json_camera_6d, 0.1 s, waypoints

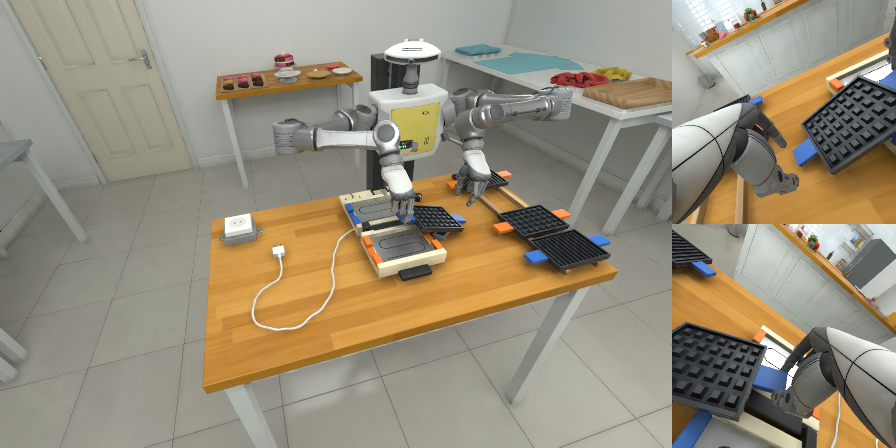R 195 -27 971, 5 79 61, 23 58 -78, 16, tips 15 30 133, 17 75 135, 7 49 68, -11 47 60. L 412 -87 1058, -15 80 58, -34 -59 73, 28, tips 14 -20 134, 17 -81 136, 7 -47 80, -11 -44 71. Base. Camera 1475, -6 -79 -61
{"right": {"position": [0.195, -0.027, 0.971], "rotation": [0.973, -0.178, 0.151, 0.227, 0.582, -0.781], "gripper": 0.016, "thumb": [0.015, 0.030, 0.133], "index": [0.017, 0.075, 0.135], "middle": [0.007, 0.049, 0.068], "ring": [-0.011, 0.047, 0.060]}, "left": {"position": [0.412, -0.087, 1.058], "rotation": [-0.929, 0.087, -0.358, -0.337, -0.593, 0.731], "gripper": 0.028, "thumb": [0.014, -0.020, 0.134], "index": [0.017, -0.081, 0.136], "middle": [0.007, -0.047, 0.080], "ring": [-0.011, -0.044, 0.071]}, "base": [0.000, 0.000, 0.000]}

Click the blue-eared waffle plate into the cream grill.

{"right": {"position": [0.195, -0.028, 0.971], "rotation": [0.974, -0.177, 0.138, 0.218, 0.589, -0.778], "gripper": 0.001, "thumb": [0.017, 0.073, 0.112], "index": [0.025, 0.028, 0.110], "middle": [0.007, 0.048, 0.068], "ring": [-0.011, 0.046, 0.060]}, "left": {"position": [0.415, -0.070, 1.051], "rotation": [-0.910, 0.036, -0.412, -0.352, -0.593, 0.724], "gripper": 0.031, "thumb": [0.013, -0.018, 0.134], "index": [0.017, -0.083, 0.136], "middle": [0.007, -0.047, 0.080], "ring": [-0.011, -0.044, 0.070]}, "base": [0.000, 0.000, 0.000]}
